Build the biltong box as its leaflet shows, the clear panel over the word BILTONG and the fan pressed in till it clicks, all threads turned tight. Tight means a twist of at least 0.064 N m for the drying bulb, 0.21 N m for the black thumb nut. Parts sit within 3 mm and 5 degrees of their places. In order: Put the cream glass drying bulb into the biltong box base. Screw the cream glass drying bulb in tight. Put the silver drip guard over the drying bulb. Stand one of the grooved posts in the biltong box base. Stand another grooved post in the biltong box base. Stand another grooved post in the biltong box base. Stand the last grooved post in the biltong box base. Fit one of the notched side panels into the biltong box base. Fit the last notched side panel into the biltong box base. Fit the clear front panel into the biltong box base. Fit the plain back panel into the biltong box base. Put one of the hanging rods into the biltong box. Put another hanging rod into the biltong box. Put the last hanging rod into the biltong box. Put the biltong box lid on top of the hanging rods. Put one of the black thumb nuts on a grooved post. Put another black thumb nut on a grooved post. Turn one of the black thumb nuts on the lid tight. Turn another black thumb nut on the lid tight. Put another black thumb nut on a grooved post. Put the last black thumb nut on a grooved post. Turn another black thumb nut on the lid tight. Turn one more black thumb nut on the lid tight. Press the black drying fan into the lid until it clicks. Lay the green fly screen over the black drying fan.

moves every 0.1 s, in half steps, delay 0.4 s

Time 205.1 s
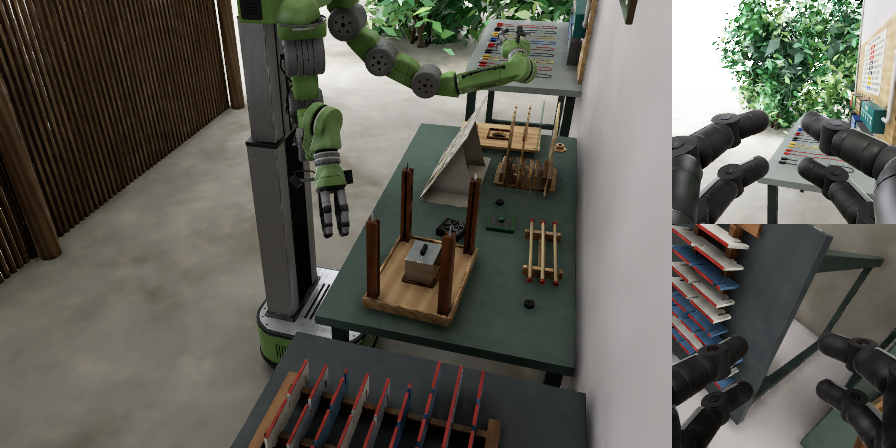C533 R495685532508582443487557581046t518469647i518531647m482531647r482469647e479675632 L652647778510487599599501490021t518518647i518482647m482482646r482518647e573669737

L503562497459504508500
L506564499459504508500
L506564499459504508500
L505560495461504507500
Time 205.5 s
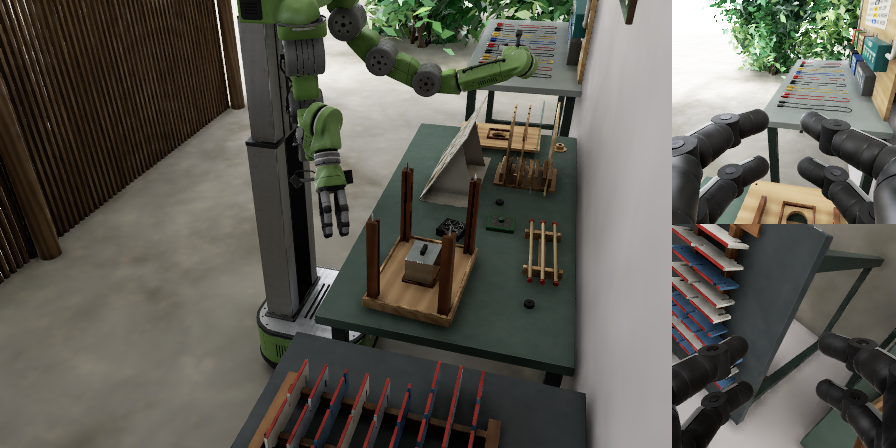C533 R495685532508582443487557581046t518469647i518531647m482531647r482469647e479675632 L654661779512516598599504487021t518518647i518482647m482482646r482518647e574668738

L503556489461504507500
L503548477459506508500
L500540465459506508500
L498536457459508508500
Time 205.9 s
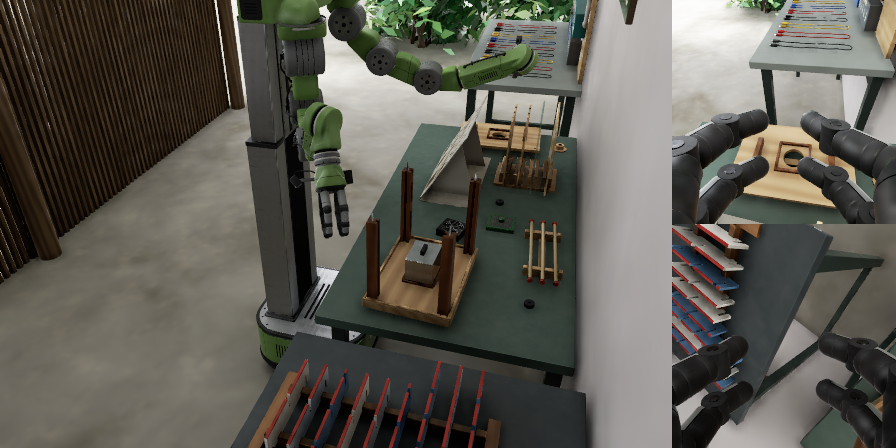C533 R495685532508582443487557581046t518469647i518531647m482531647r482469647e479675632 L656676778513543589598506483021t518518647i518482647m482482646r482518647e575667740

L497534453459508508500
L497534453461508507500
L499534455461508507500
L500536457461508507500
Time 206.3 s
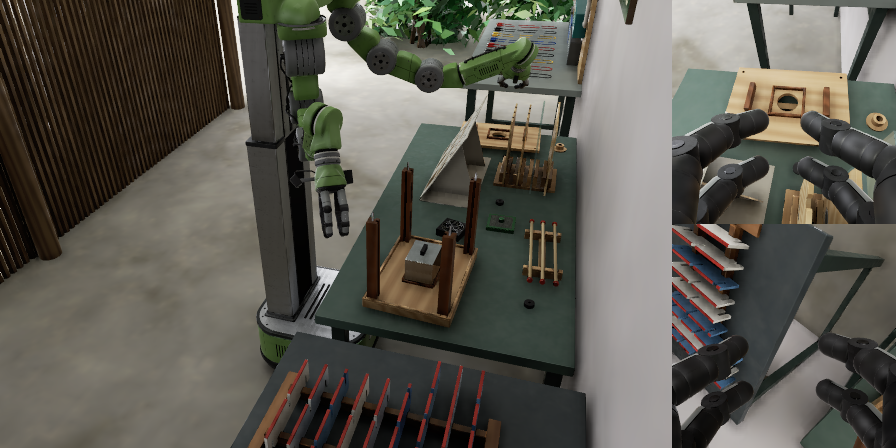C533 R495684533508582443487557581046t518469647i518531647m482531647r482469647e479675632 L656686772513567573597506477021t518518647i518482647m482482646r482518647e576666742

L498532459460506505500
Re502498500 L498526467468506504500e507506511
L499516478478504503500
L499508488488502503500
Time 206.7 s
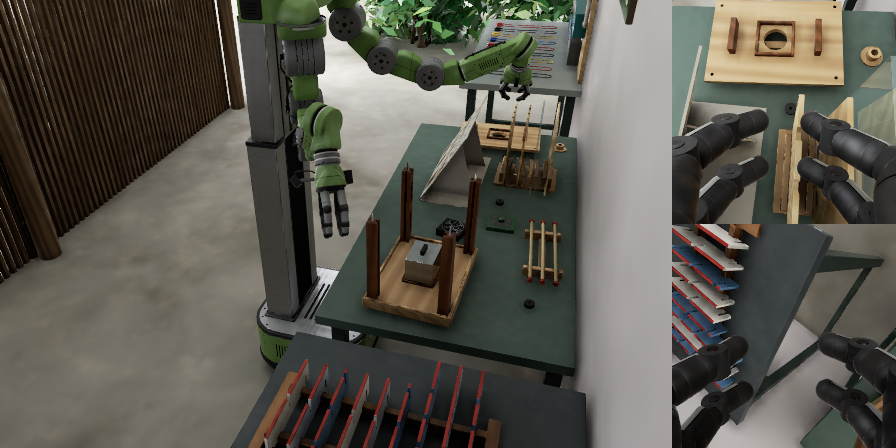C533 R495685532508582443487557581046t518469647i518531647m482531647r482469647e479675632 L656693762512583555596505471021t518518647i518482647m482482646r482518647e576665743

hold
hold
hold
L496514501
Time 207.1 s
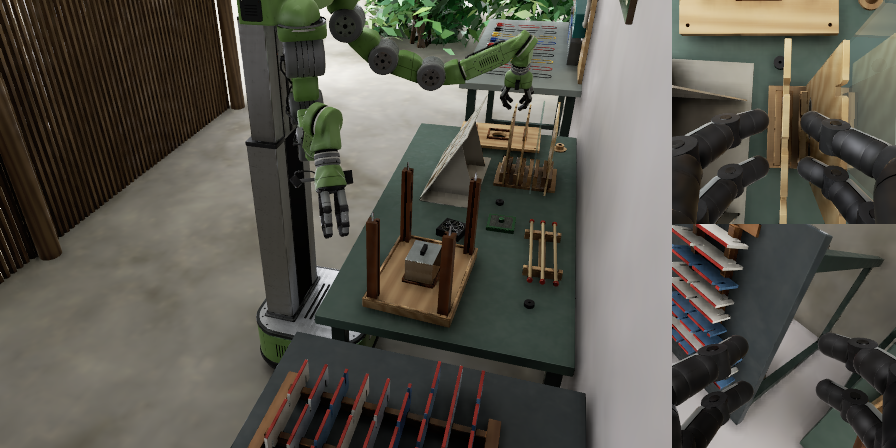C533 R495685533508582443487557581046t518469647i518531647m482531647r482469647e479675632 L656699754511593534594501466021t518518647i518482647m482482646r482518647e577666745

L496530501
L496540501
L498540500
L496536501
L496530501
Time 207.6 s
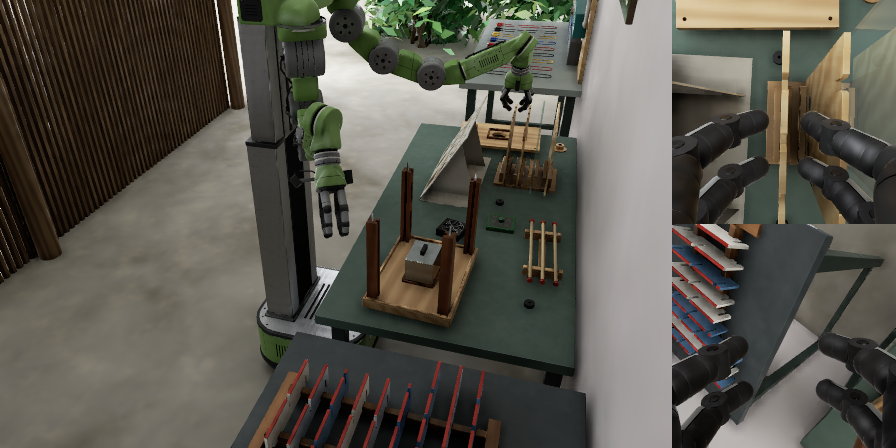C533 R495685532508582443487557581046t518469647i518531647m482531647r482469647e479675632 L656702754510594533594502466021t518518647i518482647m482482646r482518647e577665745

L496518501
hold
L499498502
hold
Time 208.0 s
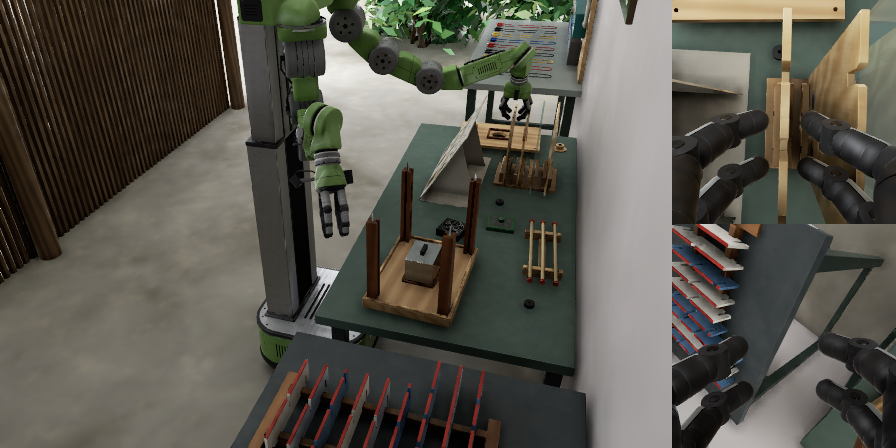C533 R495685532508582443487557581046t518469647i518531647m482531647r482469647e479675632 L656709754510594533594502466021t518518647i518482647m482482646r482518647e576669745

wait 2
Lt500495500i500505500m500504500r500495500
hold
Lt500495500m500504500r500495500
Lt500495500i500505500m500504500r500495500
Lt500495500i500505500m500504500r500495500
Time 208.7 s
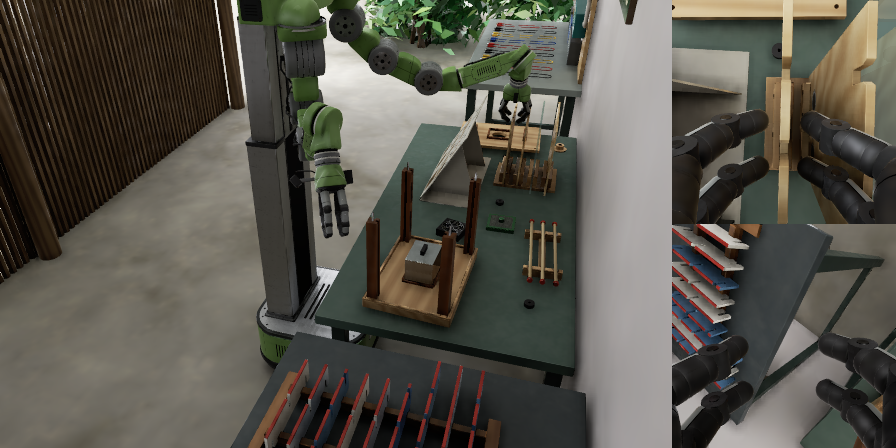C533 R495685533508582443487557581046t518469647i518531647m482531647r482469647e479675632 L656711754510594533594502466021t518518647i518482647m482482646r482518647e576670745

Lt500495500i500505500m500504500r500495500
Lt501495500i500505500m500504500r500495500
Lt501500500i500501500m500504500r500495500
Lt500498499i500503499m500501500r500498499
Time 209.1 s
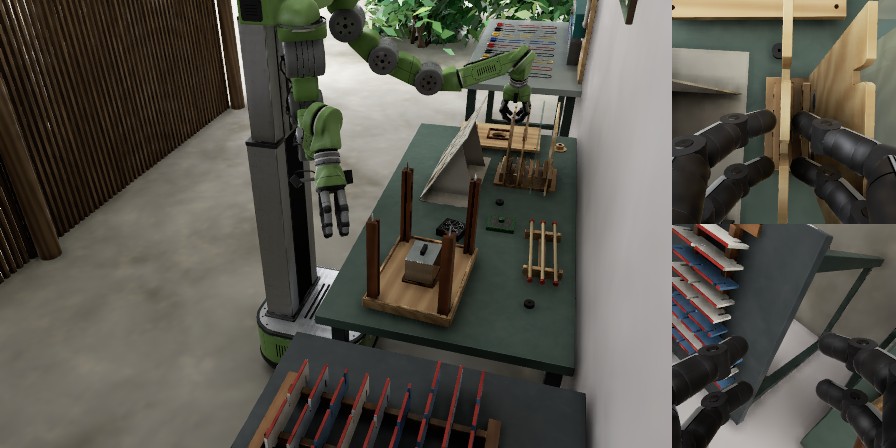C533 R495685533508582443487557581046t518469647i518531647m482531647r482469647e479675632 L656711754510594533594502466008t518512647i518488647m482487646r482512647e575670745

Lt500486493i500520490m500518491r500481490
Lt500474485i500535477m500533479r500466477
Lt500468479i500544466m500542468r500458467
L498490500
L498474500
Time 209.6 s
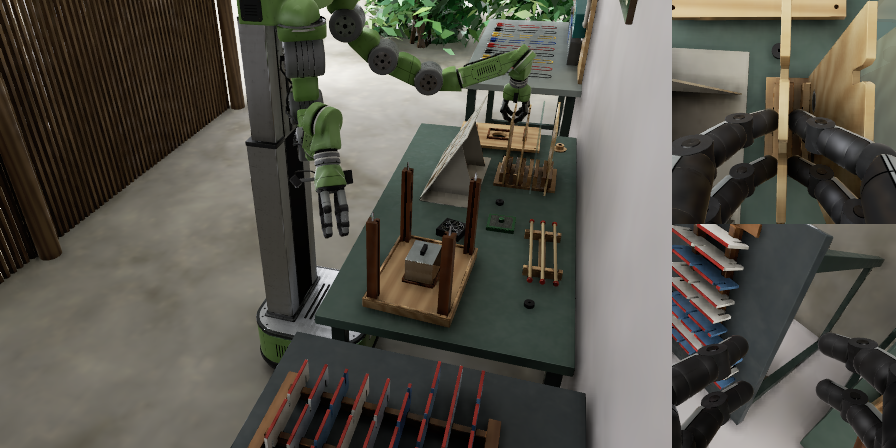C533 R495685532508582443487557581046t518469647i518531647m482531647r482469647e479675632 L656711754510594533594501466004t518509647i518490647m482489647r482509647e576670745

L498460500t500471480r500460469
L497454503
L497450503
L499448502
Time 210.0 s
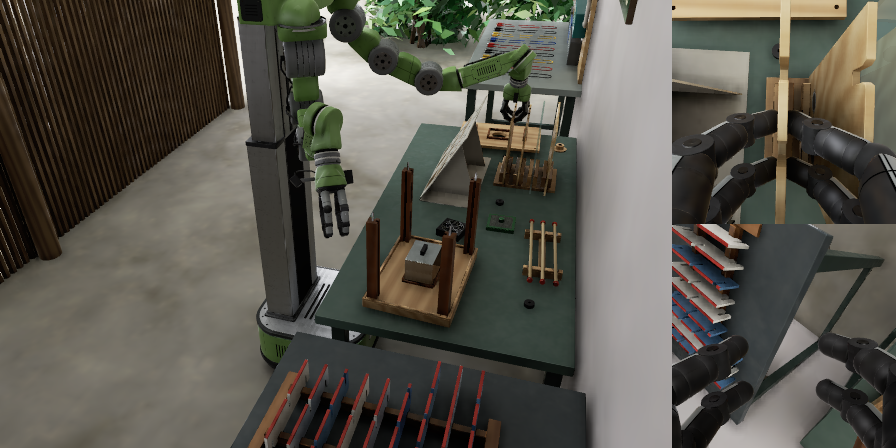C533 R495685533508582443487557581046t518469647i518531647m482531647r482469647e479675632 L656711754510594533594502466000t518506646i518491646m482491645r482506646e576670745

L498450500
L498456500
L498468500
hold
